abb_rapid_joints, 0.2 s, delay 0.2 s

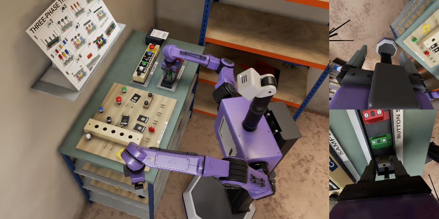R joints 126 122 69 109 -56 -133 -23, 283 -603 48, 0 0 -100, -87 50 0, 48. L joints 148 5 24 61 20 -111 55, 564 160 320, 0 0 -100, 0 -100 0, 94. Torso joints 726. Base. Camera 568 611 1397, -13 -58 -81, -98 18 3
T_ROB_R: MoveAbsJ [125.9,122.1,69.0,108.5,-55.6,-132.8,-23.4], vmax, fine, tool0;
T_ROB_R: g_MoveTo 47.8;
T_ROB_L: MoveAbsJ [148.4,4.8,24.3,61.0,19.7,-111.0,54.6], vmax, fine, tool0;
T_ROB_L: g_MoveTo 94.0;
Set_torso [725.9];
Set_base [0.0,0.0,0.0];

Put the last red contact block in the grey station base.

T_ROB_R: MoveAbsJ [119.5,117.6,77.2,112.3,-45.6,-137.1,-13.3], vmax, fine, tool0;
T_ROB_L: MoveAbsJ [148.4,4.9,24.2,61.0,19.7,-111.0,54.5], vmax, fine, tool0;
